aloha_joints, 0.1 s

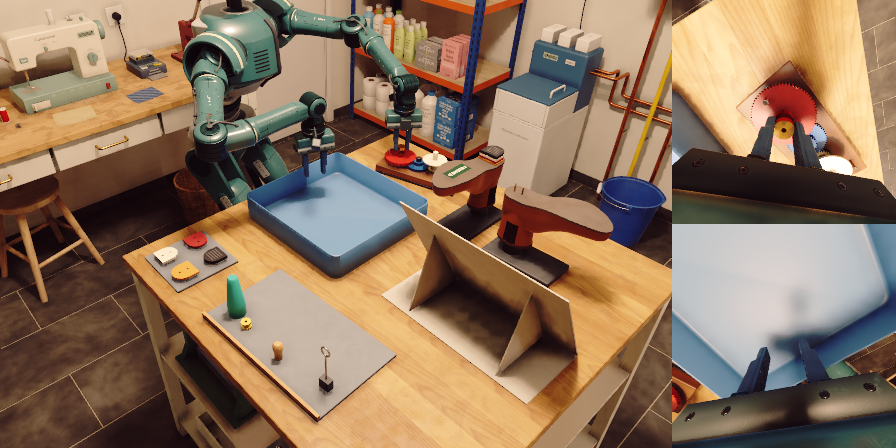R joints 56 64 -62 123 -104 95 107, 369 -267 109, 0 0 -100, -79 -61 0, 41. L joints 92 -5 -117 45 -69 73 -22, 574 -5 88, 0 0 -100, 92 38 0, 25. Torso joints 398. Base. Camera 866 -1619 985, -24 76 -60, 95 30 0
[1.608, -0.079, -2.037, 0.777, -1.198, 1.281, -0.387, 0.23, 0.969, 1.119, -1.074, 2.151, -1.816, 1.660, 1.867, 0.37, 0.398, 0.000, 0.000, 0.000]

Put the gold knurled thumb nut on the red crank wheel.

[1.603, -0.081, -2.039, 0.772, -1.200, 1.278, -0.388, 0.00, 0.969, 1.120, -1.074, 2.151, -1.816, 1.660, 1.867, 0.37, 0.398, 0.000, 0.000, 0.000]
